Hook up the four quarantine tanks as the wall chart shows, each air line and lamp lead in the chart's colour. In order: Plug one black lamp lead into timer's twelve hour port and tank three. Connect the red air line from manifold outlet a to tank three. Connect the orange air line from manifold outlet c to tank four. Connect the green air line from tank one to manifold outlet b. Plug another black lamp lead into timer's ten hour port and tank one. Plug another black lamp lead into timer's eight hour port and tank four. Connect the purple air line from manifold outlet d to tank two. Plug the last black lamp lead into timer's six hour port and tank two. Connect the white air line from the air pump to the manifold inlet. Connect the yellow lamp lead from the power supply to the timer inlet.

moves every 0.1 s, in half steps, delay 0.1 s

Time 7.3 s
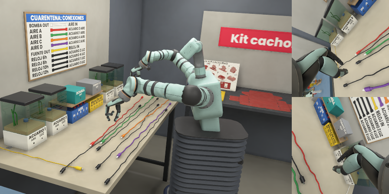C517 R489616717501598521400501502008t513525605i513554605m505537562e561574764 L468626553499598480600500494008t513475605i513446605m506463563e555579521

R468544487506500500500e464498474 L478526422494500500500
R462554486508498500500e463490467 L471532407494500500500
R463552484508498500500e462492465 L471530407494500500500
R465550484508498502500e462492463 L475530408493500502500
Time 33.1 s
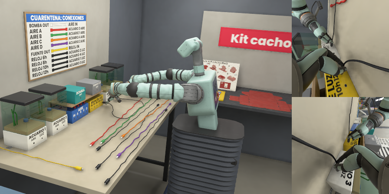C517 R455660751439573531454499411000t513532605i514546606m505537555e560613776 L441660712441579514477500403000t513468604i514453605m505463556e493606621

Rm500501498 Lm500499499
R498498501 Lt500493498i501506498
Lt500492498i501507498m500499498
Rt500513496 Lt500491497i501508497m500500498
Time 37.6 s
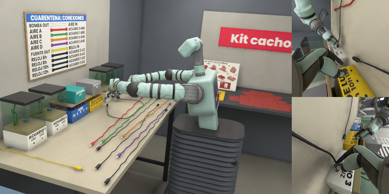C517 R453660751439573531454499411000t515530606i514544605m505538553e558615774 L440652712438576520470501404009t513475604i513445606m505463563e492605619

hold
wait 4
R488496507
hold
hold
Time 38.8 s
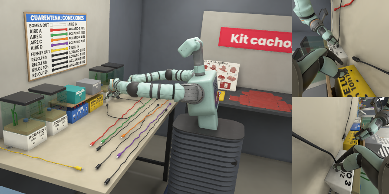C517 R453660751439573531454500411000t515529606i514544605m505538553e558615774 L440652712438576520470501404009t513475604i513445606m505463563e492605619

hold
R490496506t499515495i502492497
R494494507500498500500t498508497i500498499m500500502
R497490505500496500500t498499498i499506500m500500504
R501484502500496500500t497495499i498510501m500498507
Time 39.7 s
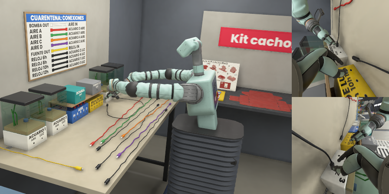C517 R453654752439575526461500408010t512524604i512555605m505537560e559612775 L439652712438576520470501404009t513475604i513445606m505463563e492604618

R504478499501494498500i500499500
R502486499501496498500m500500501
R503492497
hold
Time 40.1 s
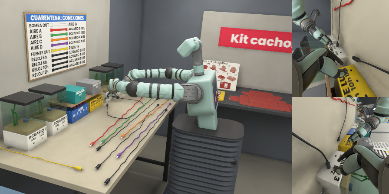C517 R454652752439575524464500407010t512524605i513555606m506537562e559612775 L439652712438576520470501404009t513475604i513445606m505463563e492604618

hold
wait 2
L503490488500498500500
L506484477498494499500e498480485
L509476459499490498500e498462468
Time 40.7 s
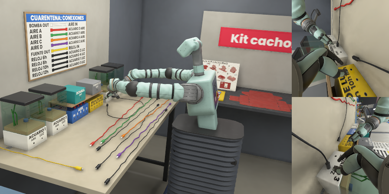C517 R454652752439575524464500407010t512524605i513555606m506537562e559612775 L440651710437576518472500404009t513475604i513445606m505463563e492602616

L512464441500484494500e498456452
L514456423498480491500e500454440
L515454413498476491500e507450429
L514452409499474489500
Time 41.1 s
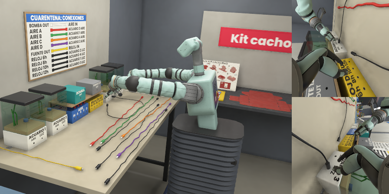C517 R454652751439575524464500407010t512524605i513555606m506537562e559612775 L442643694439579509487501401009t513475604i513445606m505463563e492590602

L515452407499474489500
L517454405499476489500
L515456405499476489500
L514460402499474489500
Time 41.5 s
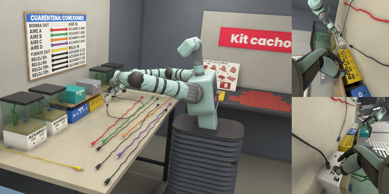C517 R454652751439575524464500407010t512524605i513555606m506537562e559612775 L445633673445583498505501400009t513475604i513445606m505463563e497581585

L514462402499474489500
R502496494500504500500 L516466403501474490500
R499494487499508498500 L516472403501474490500
R496492478497514497500 L515476407501476490500
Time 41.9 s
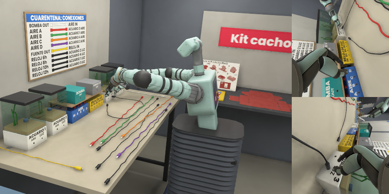C517 R453652750440576525461500408010t512524605i513555606m506537562e558611775 L448626652452587488525501403008t513475604i513445606m505463563e506577569

R492490467497522495500 L513482414501480490500
R491490458496528491500 L509490426502482492500
R488488451494532490500 L508496438502484494500
R487488449494534492500e462468465 L507500450500488494500
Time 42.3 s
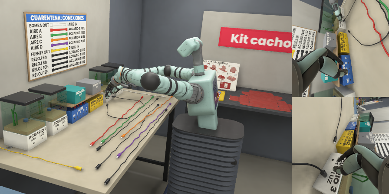C517 R451650742451580534443500418010t512524605i513555606m506537562e553605771 L450624635459590484538501408009t513475604i513445606m505463563e514576558

R488490451494534492500 L508502463499490496500e516496486
R488492451492536492500 L507500475501494498500
R488492451492536492500 L504498486501496498500
R489494449491534494500 L503498495
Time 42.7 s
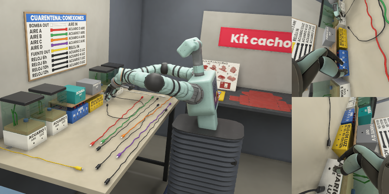C517 R448649733464584540426500433010t512524605i513555606m506537562e547601764 L451625629462591482543500410009t513475604i513445606m505463563e517576555

R488496451491534494500
R488498453491534495500
R490500452489534495500
R491500456490532497500
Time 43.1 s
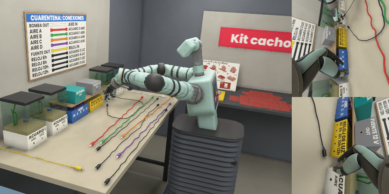C517 R445650720481589541409500458010t512524605i513555606m506537562e537600750 L451626628462591481543500410009t513475604i513445606m505463563e517576555

R491504463492528498500
R492504469492524498500
R495504474494520498500
R497504479496516501500
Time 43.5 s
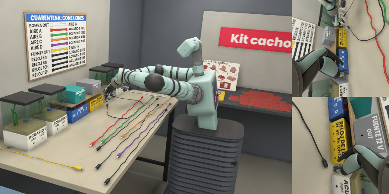C517 R443651713491592539403500476010t512524605i513555606m506537562e533601739 L451625628462591481543500410009t513475604i513445606m505463563e517576555

R500502485496514501500
R500500492496508499500
R502500494498504499500
hold
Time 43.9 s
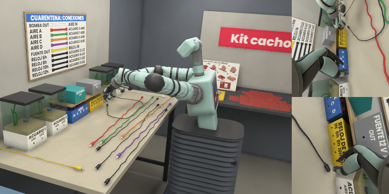C517 R442652710494593537401500483010t512524605i513555606m506537562e532601735 L451625628462591482543500410009t513475604i513445606m505463563e517576555

hold
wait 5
R505498503 L506494502
R505498505 L506492502
hold
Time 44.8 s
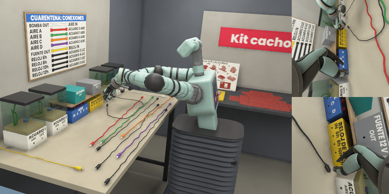C517 R442653710494593537401500483010t512524605i513555606m506537562e532602736 L451625628462591482543500410009t513475604i513445606m505463563e517576555

L504496501
R504496501
hold
R504498501502500501500
R504500501504500501500
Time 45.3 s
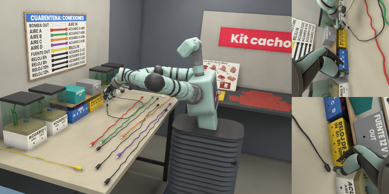C517 R442653711494593537401500483010t512524605i513555606m506537562e532602736 L451625628462591482543500410009t513475604i513445606m505463563e518576554

R504506499510500503500
R504512499515502504500
R504514499520502503500
R504514499520500503500
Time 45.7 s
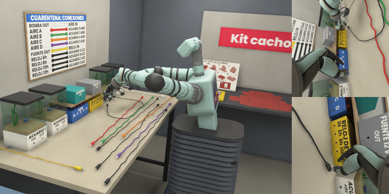C517 R442655711492588548401500484010t512524605i513555606m506537562e531603732 L451625628462591482543500410009t513475604i513445606m505463563e518576554

R504516499520500503500
R504516499520500503500
R504514499517500505500
R504510501514500504500e498508477
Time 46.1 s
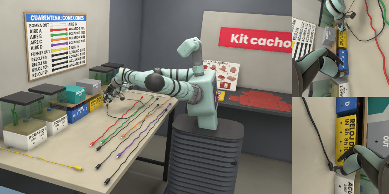C517 R442659711490580560401500484010t512524605i513555606m506537562e531605728 L451625628462591482543500410009t513475604i513445606m505463563e518576555

R504508499512500501500e498506475
R504508499512500503500
R504512499510500503500
R504514501506500502500
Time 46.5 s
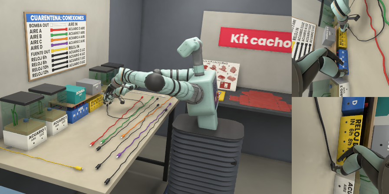C517 R442662711489574566401500484010t512524605i513555606m506537562e530607724 L451625628462591482543500410009t513475604i513445606m505463563e518576555

R504514501
R504512501502500501500i500499500
R504508501t501502499i501497499
R504502501t501507498i501493498m500500499
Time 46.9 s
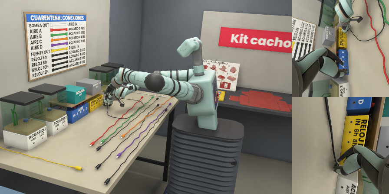C517 R442665711489573568401500484009t512524604i513554605m506537562e530609723 L451625628462591482543500410009t513475604i513445606m505463563e518576555

R506500502t500501500i500498500m500500501
Rt500504499i500496499m500500499
Rm500500497
R503498503t501504499i501496499m500500497
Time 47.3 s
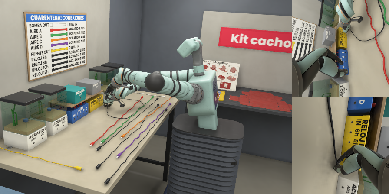C517 R442666711489573568401500484002t513529603i513549604m506537561e530609723 L451625628462591482543500410009t513475604i513445606m505463563e518576555

Ri501496499m500500497
Rt501503500i501496499m500500497
Rt501504499i501495498
Rt500504499m500500497
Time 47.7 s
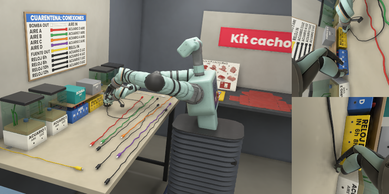C517 R442666711489573568401500484000t513531603i514548604m506537557e530609723 L451625628462591482543500410009t513475604i513445606m505463563e517576555

Rt500505499i500495499
Rm500500498e501514496
R504498501i501495499m500500498e504528501
Rt501506498i501494498e506540502
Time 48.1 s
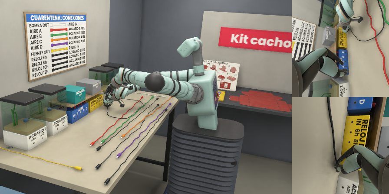C517 R442666711489573568401500484000t513531603i514547604m506537554e531612724 L451625628462591482543500410009t513475604i513445606m505463563e517576555

Rm500501498e506544500
R503498503e507542496
Re508538494
hold
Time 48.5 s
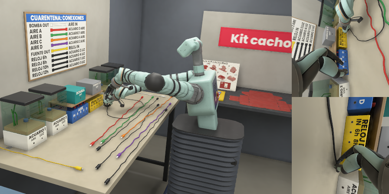C517 R442666711489573567401500484000t513531603i514546604m506538553e532620724 L451625628462591482543500410009t513475604i513445606m505463563e517576555

hold
R503492503500496500500
R506488502500492500500
R508484502499486502500t500503499i500497499
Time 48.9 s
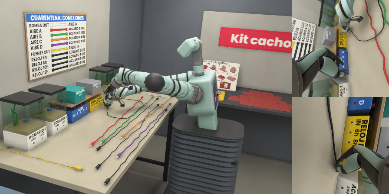C517 R442665711487573567402500481000t513531603i514546604m506538553e533621726 L451625628462591482543500410009t513475604i513445606m505463563e517576555

R508482502498480499500t500501500i500499500m500499502
R510480501498472499500
R511478499500466500500m500499503
R512478501500466500500t500503499i500497499
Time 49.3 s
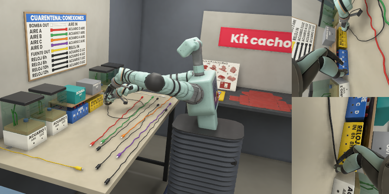C517 R443661710474573563408500461000t513530604i514547605m506537555e535620737 L451625628462591482543500410009t513475604i513445606m505463563e518576555

R514478502498466499500t501504499i501496499m500500501
R516482500498464499500t501505498i501495498m500500499
R517484498500464500500t500506498i501494498
R519484497500464500500t500507498i501493498m500501498
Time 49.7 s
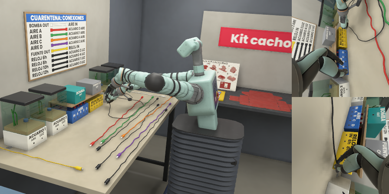C517 R446658710458573553421500438000t513531603i514546604m506537555e538618748 L451625628462591482543500410009t513475604i513445606m505463563e518576554

R521488497498464499500
R521490499498466499500
R519494499498466499500m500500499
R512500501498468499500t500508498
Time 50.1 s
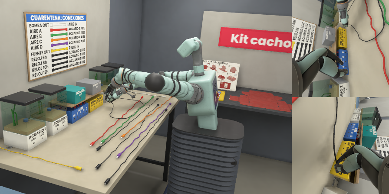C517 R449656708446574540441500420000t513531604i514546605m506538553e543616756 L451625628462591482543500410009t513475604i513445606m505463563e518576554

R503504505501472498500
R497504505501476498500t500506498i501494498
R495504505498478499500t500503499i500496499
R495504505498482499500i500497499m500499502
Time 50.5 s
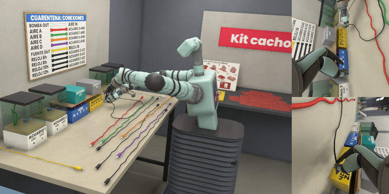C517 R448658709440574528457500410000t513531604i514546605m506538553e543613758 L451625628462591482543500410009t513475604i513445606m505463563e518576554

R495502505500488500500m500499503
R495500505500494500500
R497500503500496500500
R499498502
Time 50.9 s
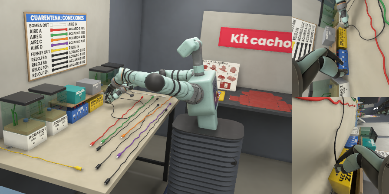C517 R446659710438575524463500407000t513531604i514547605m506537556e543613758 L451625628462591482543500410009t513475604i513445606m505463563e518576554

hold
hold
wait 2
R498500501
R491502502
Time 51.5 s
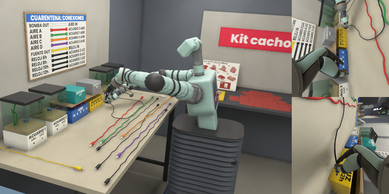C517 R446659710438575524463500407000t513531604i514547605m506537556e543613757 L451625628462591482543500410009t513475604i513445606m505463563e518576554

R487502503
R487502503
R491500504
R495498505
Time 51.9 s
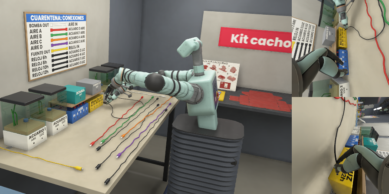C517 R443660710438575524464500407000t513531604i514547605m506537556e541614754 L451625628462591482543500410009t513475604i513445606m505463563e518576554

R497496503
R499496502499500502500
R501498504501496504500
R502500507503492505500
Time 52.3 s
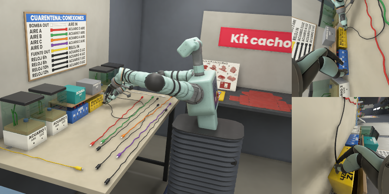C517 R441660711437574524464500407000t513531604i514547605m506537556e541615754 L451625628462591482543500410009t513475604i513445606m505463563e518576554

R502500509503488505500m500500501
R500500508500488506500t500505499i501495499
R498498506i501494498m499500500
R497498505t499506498i501493498m500500498
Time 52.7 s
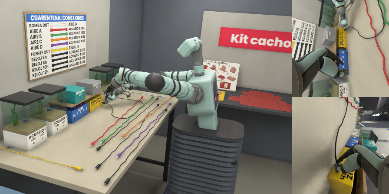C517 R441661712433571520472499404000t514531604i514547605m506537556e542617754 L451625628462591482543500410009t513475604i513445606m505463563e518576555

R499498504502500501500t499508498i501492497
Rt499509497i501491497m500500498
R499498504500500500500m500501498
hold
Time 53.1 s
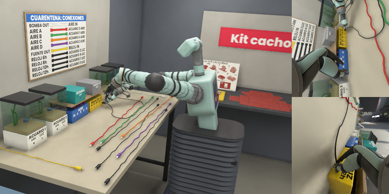C517 R441661712433571520472500404000t515532604i514547605m506537554e541617754 L451625628462591482543500410009t513475604i513445606m505463563e517576555

hold
Rt499509497i502490496
R497498505
R494500507t499510497
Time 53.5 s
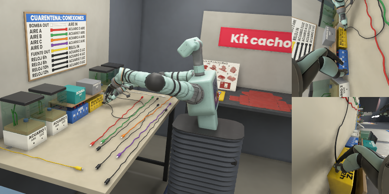C517 R441661712433571520472500404000t515532604i514546605m506538553e541617754 L451625628462591482543500410009t513475604i513445606m505463563e517576555

R494500509
R492500508
R489500510
R487498509
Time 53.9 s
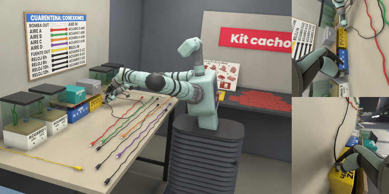C517 R440661712433571519472500404000t517532604i514547605m506538553e541618753 L452625628462591482543500410009t513475604i513445606m505463563e517576555

R485498510
R489500510
R489500510
hold
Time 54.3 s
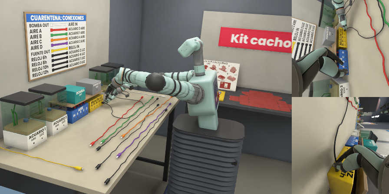C517 R439661713433572519472500404000t518532604i515546605m506538553e540618751 L452625628462591482543500410009t513475604i513445606m505463563e517576555

hold
R494502507t496508497i500491497 L498500499
R501502504t496502499i500498499m500499504e501494502 L497502495500498500500
R506502502t496495500i499505500m500499506 L498504491500496500500
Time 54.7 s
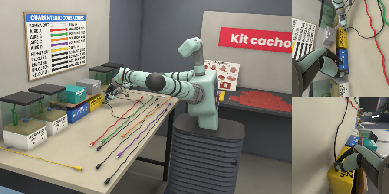C517 R439661713433571519472500404000t517532604i514546605m506538553e541617752 L452625628462591482543500410009t513475604i513445606m505463563e517576554

R510498501t496493500i499508500m500499508 L500504485500494500500
R515488500t497492500i499508500 L502506478500490500500
R518474501t498495500 L501508471500488500500
R531460508500504500500i500502500m499500502 L501510465500486500500
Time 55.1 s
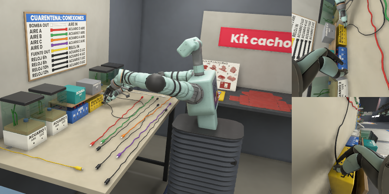C517 R440660713433571520472500404008t513525604i513554605m506536561e542615756 L450627624464591479549500413009t513475604i513445606m505463563e520577552

R543452518499510498500t500500501 L500514461500484500500
R550456528498520493500t500501500 L497518456500484500500
R553466535496530491500 L496520453500482500500
R551476541494536490500i499499501 L496518453500482500500
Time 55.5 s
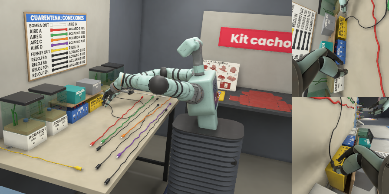C517 R448652717436573525464500407009t512524605i513555605m505536563e546608763 L450631615466591476557500418009t513475604i513445606m505463563e522578549

R549482542494536492500 L496520453501482498500
R548486544496536493500i500499500 L496520451501480498500
R548488546496536491500 L496518451500480500500
R548492546494536492500 L496518451500482500500
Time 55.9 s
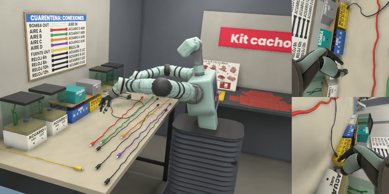C517 R460648727451578539437500422008t512525604i513554605m505536563e555604773 L448637603472592472570500429009t513475604i513445606m505463563e527580546

R548496546494536492500 L496520451500482500500
R547496548494536492500 L495518451500480500500
R547496548491536494500 L494518453500482500500
R547498548491536494500 L497518456502482501500
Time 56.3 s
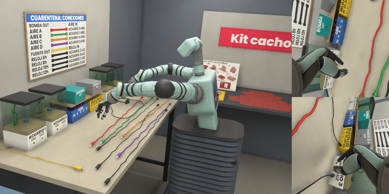C517 R471647738466582546419500442008t512525604i513554605m505536563e562602778 L447642592476592468580500440009t513475604i513445606m505463563e529581544

R547500548493536494500 L497518456500482500500
R547500548493536496500e526486517 L497514458500484500500
R547502548491536495500 L498514460500486500500
R545502547491536495500 L497512464500486500500
